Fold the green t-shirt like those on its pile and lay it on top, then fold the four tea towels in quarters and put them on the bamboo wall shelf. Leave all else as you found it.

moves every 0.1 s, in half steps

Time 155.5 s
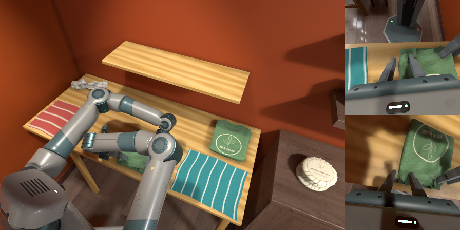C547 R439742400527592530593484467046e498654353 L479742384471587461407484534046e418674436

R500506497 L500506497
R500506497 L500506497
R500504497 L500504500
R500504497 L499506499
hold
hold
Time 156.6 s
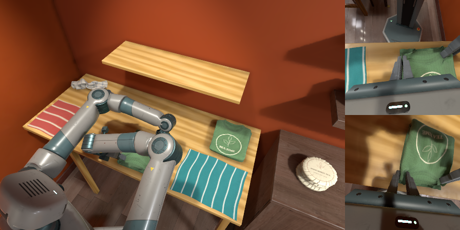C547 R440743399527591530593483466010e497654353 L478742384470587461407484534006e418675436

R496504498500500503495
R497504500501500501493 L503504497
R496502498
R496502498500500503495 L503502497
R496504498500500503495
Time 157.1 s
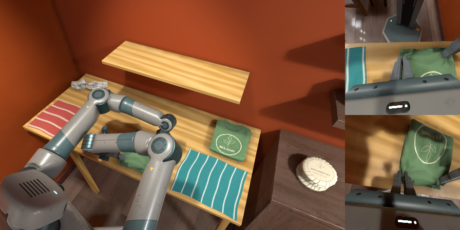C547 R440743399528591530592483466008e497654353 L478742384470587461408483534006e419675436

hold
L504504496
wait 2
R497496500 L503498497
R497488500 L503490500
R500478500 L503478500
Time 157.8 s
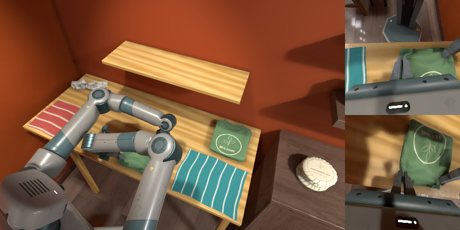C547 R440742399528591530592483466008e497654353 L478742384470587461408483534005e418675436

R501468501 L501468501
R503462500 L501462501
R503460500 L501460501
R501466499 L501466501
R500472500 L501474501
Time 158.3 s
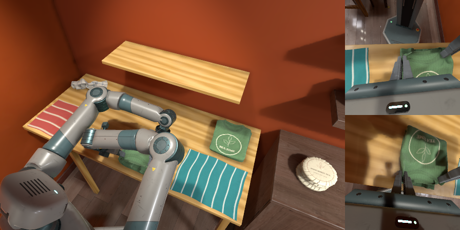C547 R441735400527592530593484466007e499650351 L478735385470587461407484534005e417672436

R500482500 L501484499
hold
L502494496
hold
hold
hold
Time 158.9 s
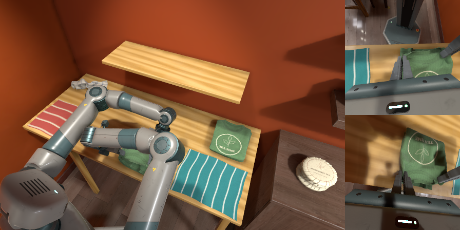C547 R441733400527592530593484466007e499649351 L478733385470587461407484534005e417671436

R495504494 L499504493e500500500
R493512490501498501500 L495512491e494502503
R490520487 L492518488500498497500
R490520487 L492520488
R495514491 L495514491499500499500
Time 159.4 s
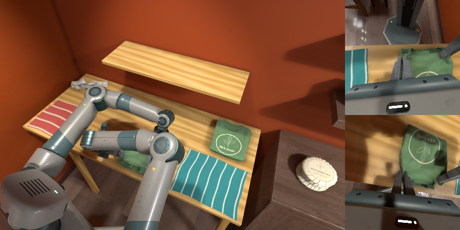C547 R440737399527592530593484466006e499650351 L477737384471587461407484533005e416671436

L497506494499500499500
hold
R497498497
hold
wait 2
R494494500501500504529 L504496496499500496531
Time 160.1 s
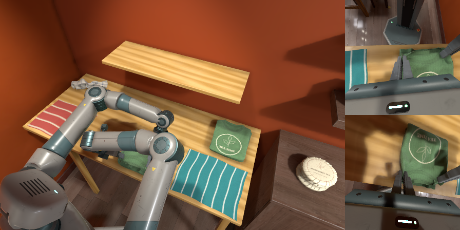C547 R440737398526592530593484466006e499651352 L476737384471587460407485534005e415672437

R490490501503500509500 L507492496499500493500
R493482501504500513500 L509484497496500487500
R497476500507500516500 L503476500493500484500
R501476499507500516500 L501476501495500486500
R501480499505498511500 L500480500495500489500
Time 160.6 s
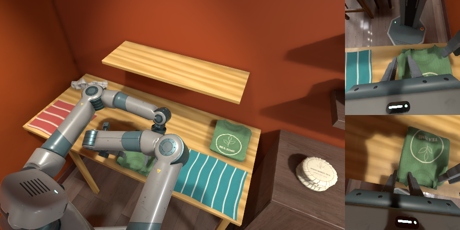C547 R439734399518593533594494466035e504651349 L478734384479588458406494534036e411672438

L500488500
hold
hold
hold
hold
R504500496500502503506 L494500497501500499506
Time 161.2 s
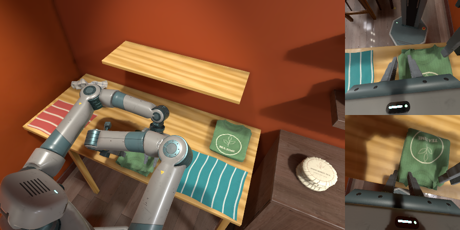C547 R439733399516593534594496467035e506651348 L478733384481588456406497534036e409672439

R510504496498502504500 L487504498503500497500
R516510496497502506500 L479508498504500496500
R520514495497500506500 L475512496503500494500
R517514495497500506500 L475512496503502494500
R514512495498502504500 L479510498
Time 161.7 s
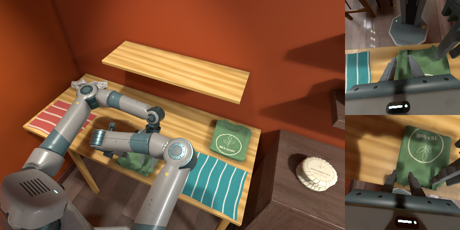C547 R442735399513594532594499466041e511654347 L473735384484589458406499534042e405673440

L487504498503500497500
L493500496501500499500
Le497494500
L500498497
hold
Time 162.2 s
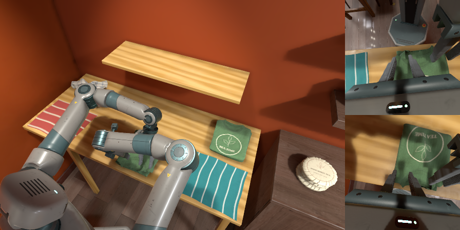C547 R443736398512594532594500465041e512655347 L472735384485590459406500534042e403672441

hold
R501506499 L500506497
R501520499 L501520499
R501530499 L501530499
R500530497 L501532499
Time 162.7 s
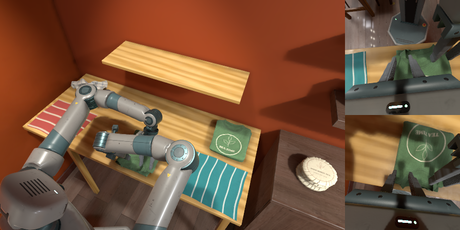C547 R443739399512594532594500465041e512657348 L472739384485590459406500535042e403674441

R500522497 L500524497
R499516496 L500514497
R499510496 L500506497
R500508497
hold
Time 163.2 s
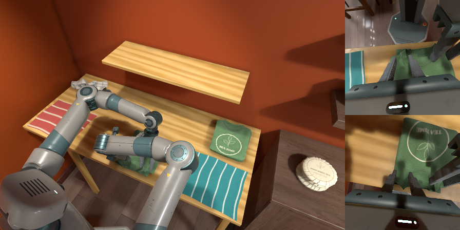C547 R443742399512594532594500465041e512659348 L472742384485590459406500535042e403676441

hold
L500502497
L500504497
hold
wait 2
R502502496500498500490 L497502500500500500490
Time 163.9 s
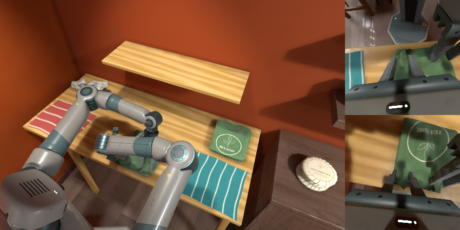C547 R443742399512594532594500465041e512659348 L472742384485590459406500535042e403676441

R506504495500498500490 L493502501500500500490
R510504493500500500490 L490504501500500500490
R512504492499500501490 L489504503500500500490
R513504493499500501490 L489504503500500500490
R510504493499500499490 L491504503500500500490
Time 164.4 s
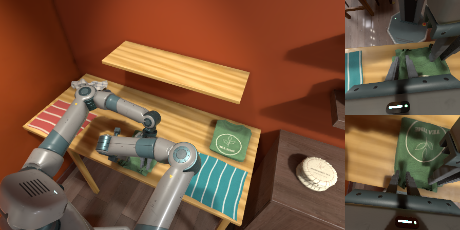C547 R445742398511594532594501466015e514659347 L470742385485590459406500534015e401677442

R509504495499500499490 L493504501500500500490
R504504496499500499492 L494504500501500501493
R503504497500500500493 L496504498501500501493
hold
hold
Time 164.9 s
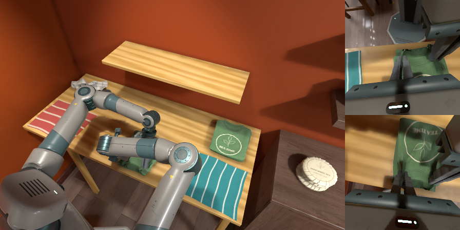C547 R446742397511594532594501465009e515659347 L470742385485590459406500534006e400677442

hold
hold
L499504499500500500490
hold
hold
R501496499 L499496499
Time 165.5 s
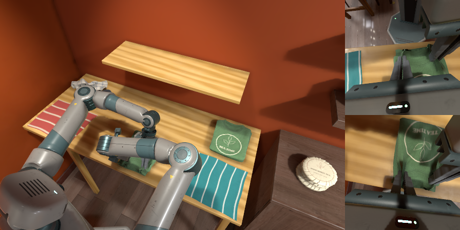C547 R446742397511594532594501465009e515659347 L470742385486590459406501534004e400677442

R503486500 L500488500
R503472503 L501474501
R501462504 L503464500
R500460503 L504462499
R500468500 L503468500
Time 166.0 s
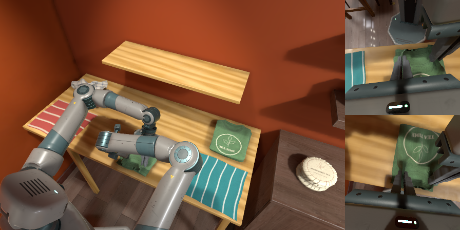C547 R446737398511594532594500465008e515656346 L470736386485590459406500534004e400675442

R500480500
L501492499
hold
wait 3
R499500496 L496498498
R499502496 L490498501
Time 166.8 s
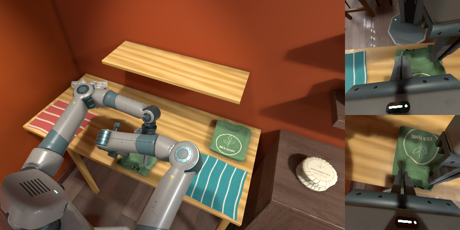C547 R446735399511594532594500465008e515655345 L470735386485590459406500534004e400674442

R499508496 L483500505
R497514494 L477504508e482498504
R497518494 L476512506e480504505
R499520493 L480516505
R500518494 L487518501
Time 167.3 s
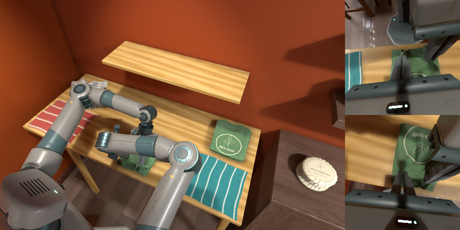C547 R446738398511594532594500465008e515657346 L466736388485590459406500534004e396674443

R499516496 L492516500
hold
hold
hold
hold
hold
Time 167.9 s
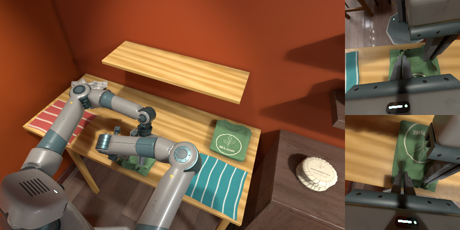C547 R445740398511594532594500466008e515658347 L465739388485590459406500534004e395675443

L500494497501500501526
L502488496501500504500
L506482495503500506500
L509478492501500507500
L512476492503500509500
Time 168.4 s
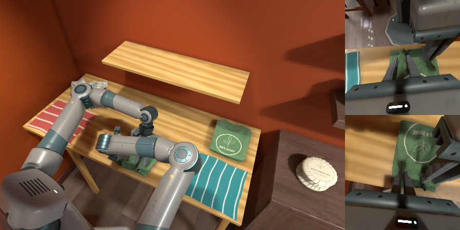C547 R445740398511594532594500465008e515658347 L466737388483590460406497534030e397674442

L514478492503500509500
L514480492503500506500
L512486492
L507490493501500501500
L504496496501500501500
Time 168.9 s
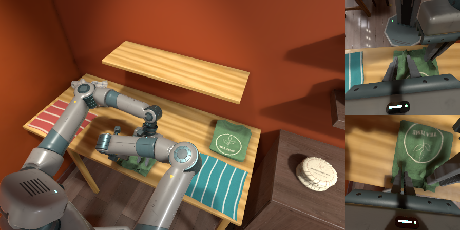C547 R445740398511594532594500465008e515658347 L468733387479590461406493534030e402671441

hold
hold
hold
L495500491500502500522
L489502483501502501500
L482506470501504504500e504498499
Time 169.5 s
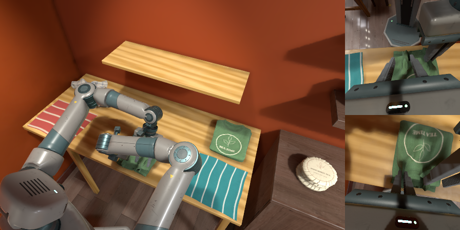C547 R445740398511594532594500466008e515658347 L468733386478590461407492535052e403671441

L480510464501504504500e510496496
L480510464501504504500
L484508471501504504500
L491504481
hold
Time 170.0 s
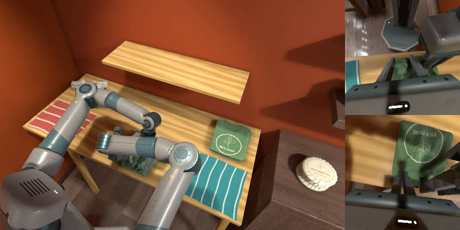C547 R445740398511594532594500465008e515658347 L464735380475589463408489537052e405670440

hold
hold
L500500497
L500514497
L500528497
L500534497
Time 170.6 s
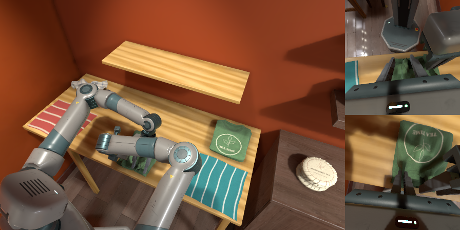C547 R445740398511594532594500465008e515658347 L464737379474589463408489537052e405672440

L500528497
L500518497
L499512499
L499508499
L499506499
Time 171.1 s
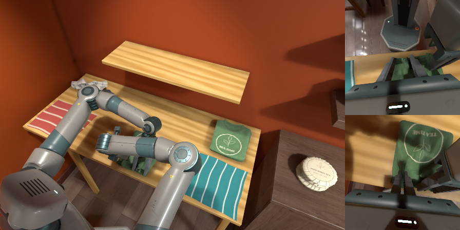C547 R445740398511594532594500465008e515658347 L464742379474589463408489537052e405675441

hold
hold
L500504497
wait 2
L497504497501500501490
L494504500501500501490
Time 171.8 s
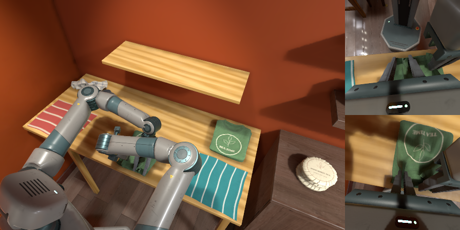C547 R445740398511594532594500465008e515658347 L464742379475589463408490537042e405675441

L490502501501500501490
L489502503501500501490
L490502501500500500490
L492504500500500500490
L496502498501500501490
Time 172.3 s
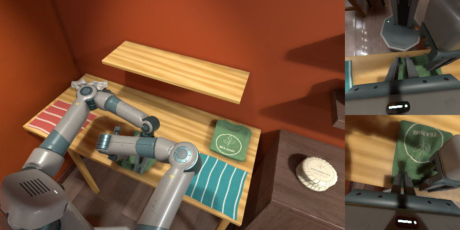C547 R445740398511594532594500465008e515658347 L462743380475589462408490537014e403676441

L496502498501500501490
L499502499501500501493
L499502499500500500493
hold
hold
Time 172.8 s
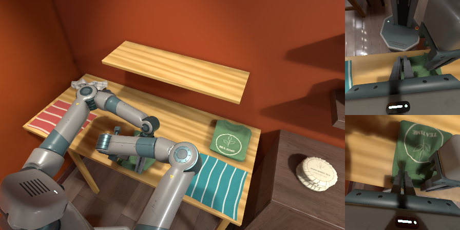C547 R445740398511594532594500465008e515658347 L462743380475589462408490538008e403676441

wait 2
R501492499 L499494499
R501484501 L500484500
R503472503 L503468503
R503464506 L505456506
R503458506 L505450506
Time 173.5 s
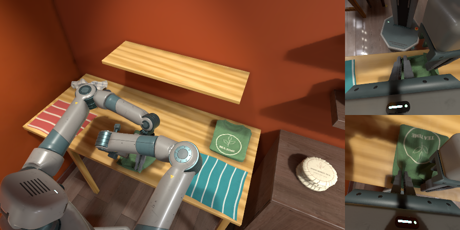C547 R446737398511594532594500465008e515656346 L463739381475589463408490537008e403674441

R501458507 L505450506
R501464504 L504456504e503474494
R501470504 L506464503
hold
R500490500 L501490499
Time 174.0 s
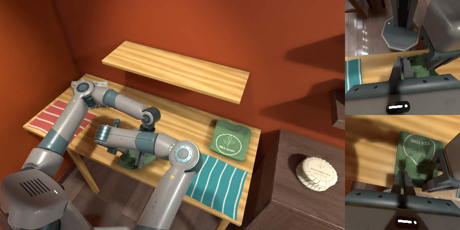C547 R446730400511594532594501465008e515653345 L464730382475589463408490537008e403669440

hold
hold
hold
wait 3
R500484503500500497500 L503480503
R503464509502500493500 L507460510500498500500
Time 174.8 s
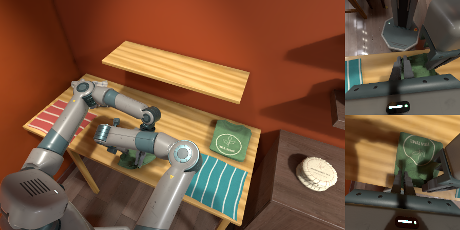C547 R446728401512594532594500465008e514652345 L464729383475589463408490537008e403668440

R505438517502500490500 L511432520499496499500
R506420521505500487500 L515412527e496462493
R508408523505498487500 L517400533499496499500e497452489
R509404521506498486500 L519394532497496500500
R511402520507498487500 L518394530
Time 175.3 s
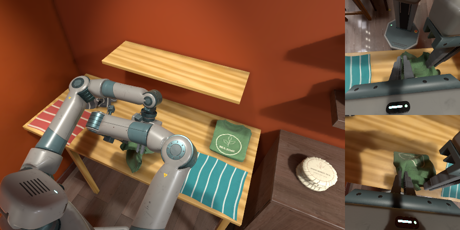C547 R448711406520592535594492466008e509642343 L467710390477589460407491534008e402660438

R511402517509500492500 L519394529
R512400516510498493500 L520392527500496500500e518450478
R515398513509494495500 L521392525500494503500e522446474
R517400509509486495500 L523394525501488504500e523448472
R517406506506480495500 L525402526500482506500e526454472
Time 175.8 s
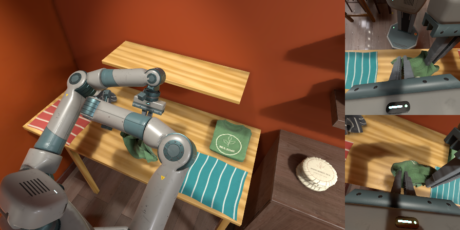C547 R451690409523588541595489470008e507632337 L472687396478588459405490530008e405649434

R514428500503472494500 L528424526501472507500
R514450495497466494500 L525448523500466508500
R513470488495464494500 L522466520500462508500
R513480482493464493500 L522478518500462508500
R513486476493464493500 L522482515501462507500
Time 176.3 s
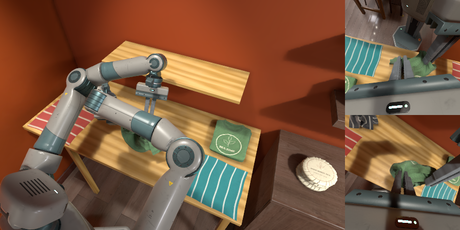C547 R454681408516588544599485495008e513630332 L477677402483587453401484505008e407644431

R513488474490462493500 L521486513501462507500e499490496
R516488474490464493500 L519486512498462507500e494492497
R516490474489464491500 L519490512498462507500e493494498
R516492474489464491500 L518490510497460506500e493496501
R518494475489464491500 L518492508497460506500e489498503
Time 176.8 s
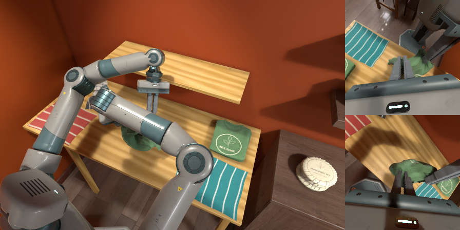C547 R457679403510591541595479523008e519632329 L481675405493585448405478477008e405642430

R519494476489466491500 L517492506497460506500e487498504
R520494478489466488500 L517494506497462506500e487498504
R522496479489466488500 L515496505496462504500
R522498479490466487500 L515496505496462504500
R523498481490466487500 L514496503494460503500
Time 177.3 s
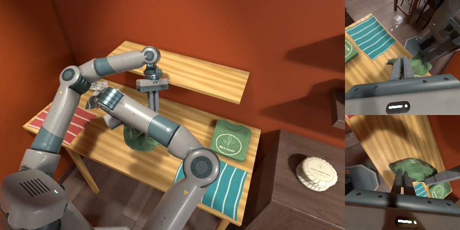C547 R462679399508593536584474548008e524634327 L485674407505584445416474452008e401641431

R526498481489466486500 L516496502494460503500
R530498480489468486500 L514496500494462503500e473498506
R533498480491468484500 L516496502494462503500
R535500478493468484500 L516498502494462503500
R536500477493468484500 L517498500493460501500e474518513
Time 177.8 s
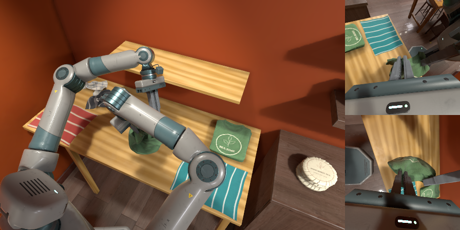C547 R468679395510594532566470569008e527635325 L488674408519581445434470431008e394641433

R539500477492468483500 L516498499494460500500e473520515
R540500476492470483500 L516498499493460498500e468516513
R540500476493470481500 L516496499493462498500e469504508
R542498474495470483500 L516496499493462498500e467498503
R542498474495468483500e526502472 L516496496493462498500e466496502
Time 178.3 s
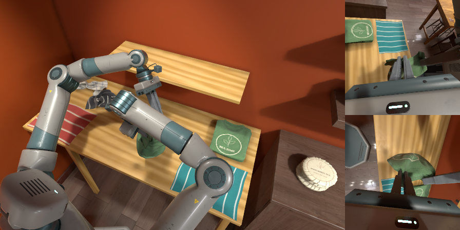C547 R476679391515594530546467582008e532636322 L491674408534579449454466418008e387643435

R543498476498468483500e527492461 L516498496494460497500e466494502
R542500474498470483500e524480455 L516498496494460497500e466492499
R540500473498470483500e525486457 L513498496494462497500e466488496
R539500474498470483500 L513496493494462497500e468486495
R539500477500470483500 L513496493496462496500
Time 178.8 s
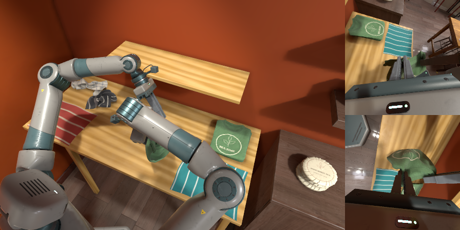C547 R486679386520592533519464591008e537634313 L495674408550576458481463409008e378640434

R539500477502470484500 L513496490497460497500
R537498478503468486500 L513498490499460496500
R537498478503468486500 L510496488499460496500
R536498480505468485500 L510498488499462496500
R537500481505470485500 L509496486499462496500e481454471
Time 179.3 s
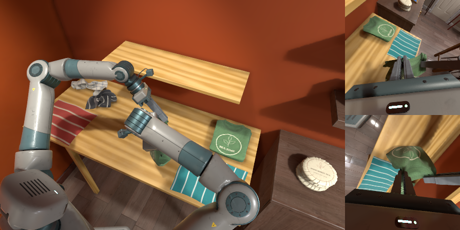C547 R494680382522589540492461592008e544637305 L497674406563573474507461408008e371634431

R539500483506470486500 L509498483499462496500
R537500481505470487500 L508496482500460497500
R537498484506470489500 L508498482502460496500
R537498484506470489500 L508498482502460496500
R539500486507470487500 L508498479502460496500
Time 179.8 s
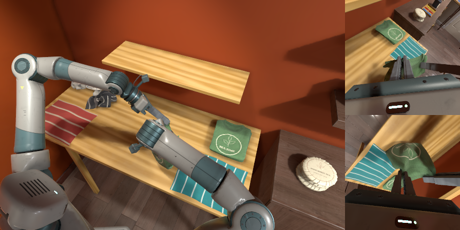C547 R502680379520586548471459586008e552643296 L499674403569571492530461413008e368621421

R539500486507468487500 L506496478500460497500e516432441
R537500487507468487500 L504496475500460497500e521442444
R537498487507468487500 L504498475502462496500e527450450
R536500488507470487500 L504498475502462496500e533454450
R537498490507470487500e531550451 L504498475502460496500e539460454
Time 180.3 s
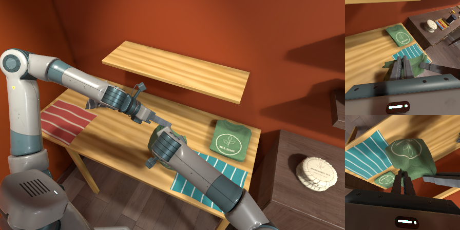C547 R511680377515581557446458573008e560650285 L501674398571569515554460426008e372608409

R537498490507470487500e530552456 L504496475502460496500e542468460
R531500490505474490500 L502498476500466497500e540478470
R523498492504480493500 L502496482500474497500e536486480
R513498496503488494500
L497498494
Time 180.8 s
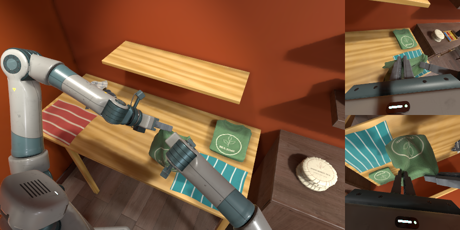C547 R517680375510578562432459561008e564658277 L502673394568568529567459438008e379603402

hold
hold
hold
hold
hold
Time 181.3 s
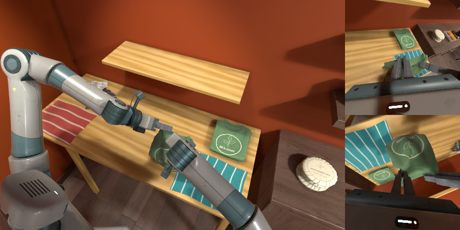C547 R517680375510578562432459561008e564658277 L502674394567568529567459438008e380603402

R496498498
L494498500500498500500
hold
hold
R497498500 L499498499
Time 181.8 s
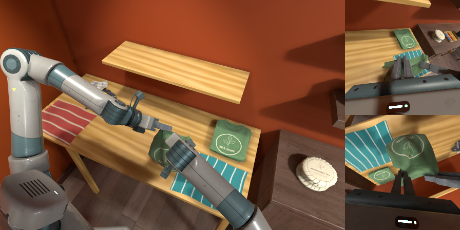C547 R516680375510578562432459561008e564658277 L501674394567568529568459439008e380602402

hold
hold
hold
hold
hold
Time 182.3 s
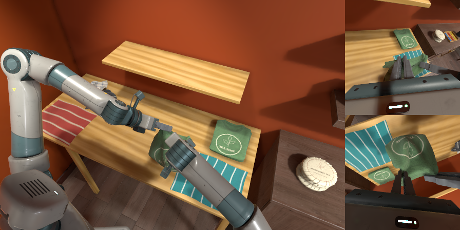C547 R516680375510578562432459561008e564658277 L501674394567568529568459439008e380602402

hold
hold
hold
hold
B502495502
B505485507
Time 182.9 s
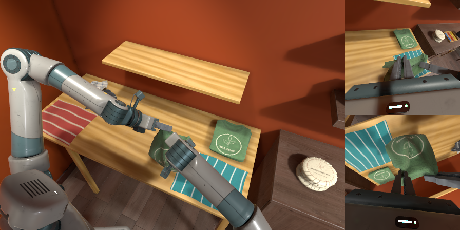C547 R516680376510578562432460561008e565658277 L501674394567568529568459439008e380602402

B509474513
B513465518
B517457522
B520449526
B522444529
